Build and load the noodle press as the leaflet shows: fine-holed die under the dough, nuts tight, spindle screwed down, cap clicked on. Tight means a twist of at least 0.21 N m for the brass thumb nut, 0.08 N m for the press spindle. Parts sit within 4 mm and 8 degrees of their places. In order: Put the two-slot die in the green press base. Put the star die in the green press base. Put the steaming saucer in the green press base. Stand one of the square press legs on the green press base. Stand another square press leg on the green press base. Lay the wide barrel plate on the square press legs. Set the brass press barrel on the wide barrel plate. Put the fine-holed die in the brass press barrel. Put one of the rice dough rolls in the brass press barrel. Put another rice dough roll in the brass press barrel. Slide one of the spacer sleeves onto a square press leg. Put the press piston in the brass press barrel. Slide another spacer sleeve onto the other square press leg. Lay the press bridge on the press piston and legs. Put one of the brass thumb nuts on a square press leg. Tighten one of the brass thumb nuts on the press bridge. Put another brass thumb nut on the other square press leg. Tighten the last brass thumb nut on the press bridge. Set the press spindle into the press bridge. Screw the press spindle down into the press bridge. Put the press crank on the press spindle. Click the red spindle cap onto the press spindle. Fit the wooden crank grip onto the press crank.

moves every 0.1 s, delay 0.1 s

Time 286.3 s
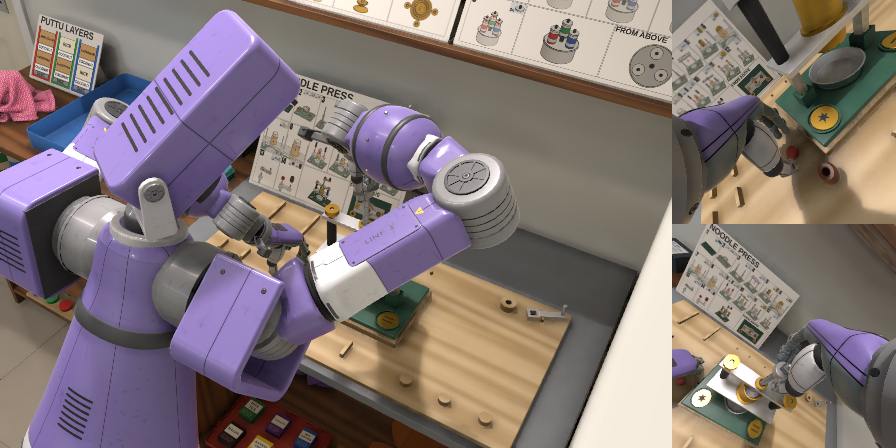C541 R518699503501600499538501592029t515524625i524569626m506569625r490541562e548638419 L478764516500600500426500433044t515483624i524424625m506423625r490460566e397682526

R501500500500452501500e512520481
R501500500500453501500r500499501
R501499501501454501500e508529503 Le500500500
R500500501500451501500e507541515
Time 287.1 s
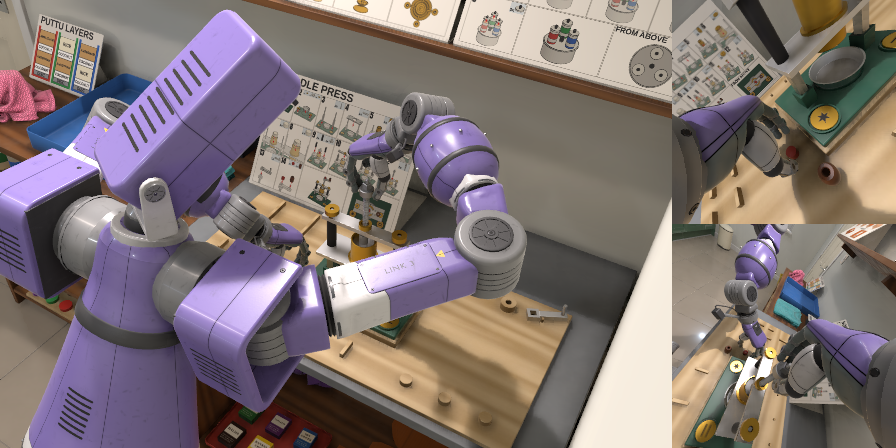C541 R518699503500600500420500560029t515524624i523569626m506569625r490540566e554661419 L478764516500600500426500433044t515483624i524424625m506423625r490460566e397682526

hold
hold
Ri500499499
Rt500504500i500494499m500496500
R500500500i500495500
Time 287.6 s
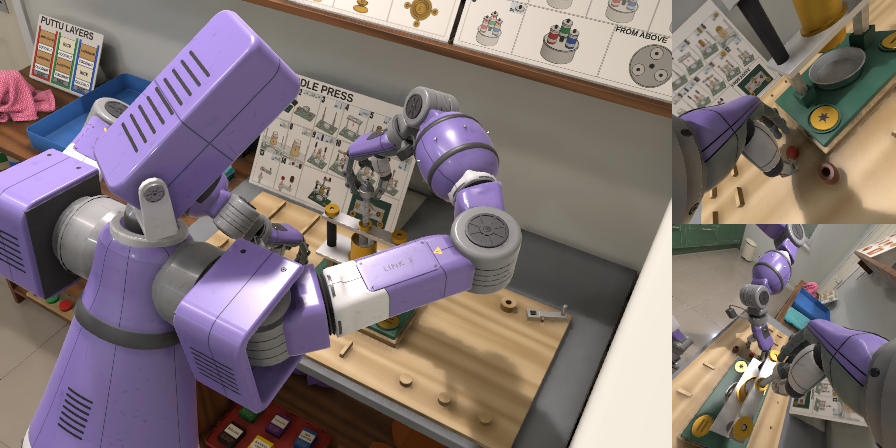C541 R518699503500600500415500552029t515524624i523568625m506569625r490540566e554662422 L478763516500600500426500433044t515483624i524424625m506423625r490460566e397682526

Rm500496500
R501500500500502500500t500499500
R501500500500509500500t501505499i500498499m500498499
R500500500500518500500t501511497i499496498m500495498r500500498
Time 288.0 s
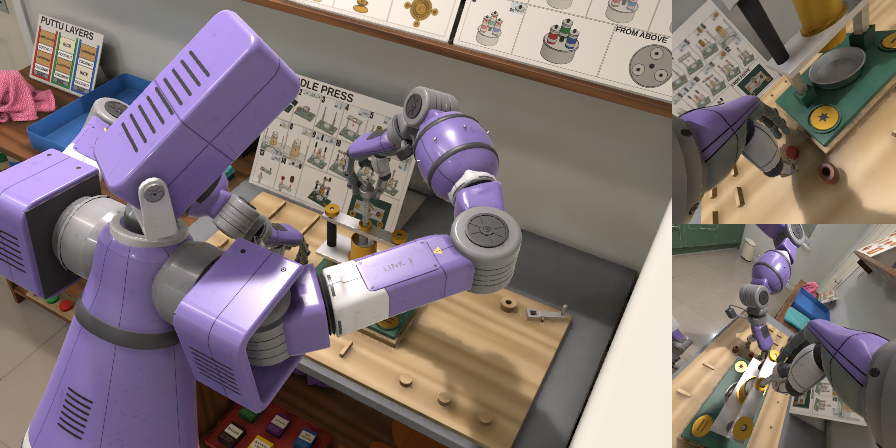C541 R518699503500600500415500553024t515526624i523564626m507565625r490540566e554662422 L478764516500600500426500433044t515483624i524424625m506423625r490460566e397682526

R500500500500533500500t502516496i499494498m499493497r500500497e504489480
R500500500500545500500i499494498r500500497
R500500499500550500500i499493498r500500497
R500500500500548500500m500493497r500500497
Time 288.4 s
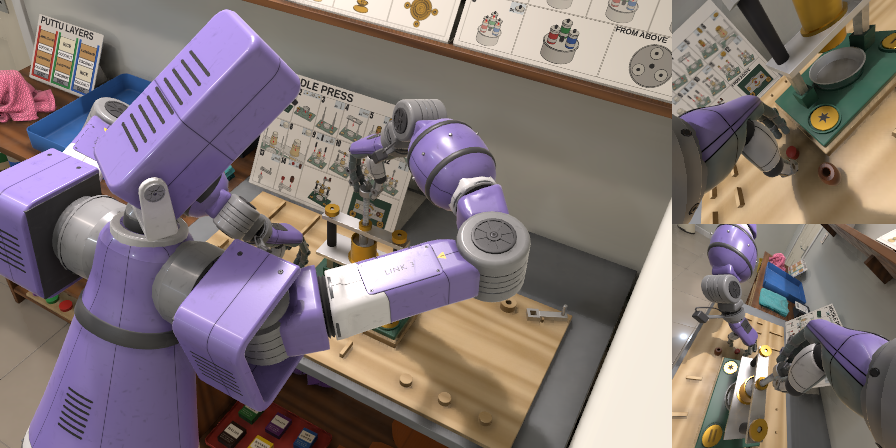C541 R518699503501600500446501584021t515529624i523564625m506565625r490540563e555659414 L478763516500600500426500433044t515483624i524424625m506423625r490460566e397682526

R500500501501549500500t501513496r500500497e496480500
R500500500501551500500r500500497
R500500500500552500500
R501500501500556500500r500501498
